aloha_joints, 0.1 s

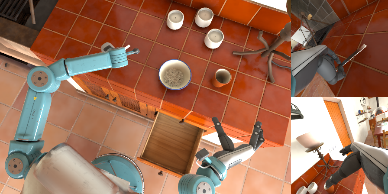R joints 35 122 28 131 74 -80 148, 479 -360 1241, 90 17 -40, 22 -97 9, 96, tips 15 -12 123, 21 106 124, 4 106 125. L joints 119 15 -99 71 70 -104 112, 657 161 917, 0 0 -100, -49 -87 0, 2, tips 18 -34 107, 19 -57 108, 6 -45 63. Torso joints 156. Camera 305 -156 1857, 24 10 -97, 37 -93 -1
[2.072, 0.255, -1.732, 1.240, 1.215, -1.818, 1.956, 0.02, 0.018, -0.034, 0.107, 0.019, -0.057, 0.108, 0.006, -0.045, 0.063, 0.612, 2.136, 0.496, 2.282, 1.288, -1.400, 2.580, 1.00, 0.015, -0.012, 0.123, 0.021, 0.106, 0.124, 0.004, 0.106, 0.125, 0.156]

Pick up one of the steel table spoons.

[2.076, 0.309, -1.720, 1.353, 1.188, -1.755, 1.880, 0.00, 0.019, -0.040, 0.103, 0.020, -0.051, 0.105, 0.006, -0.045, 0.063, 0.612, 2.136, 0.495, 2.282, 1.288, -1.401, 2.580, 1.00, 0.015, -0.012, 0.123, 0.021, 0.106, 0.124, 0.004, 0.106, 0.125, 0.156]
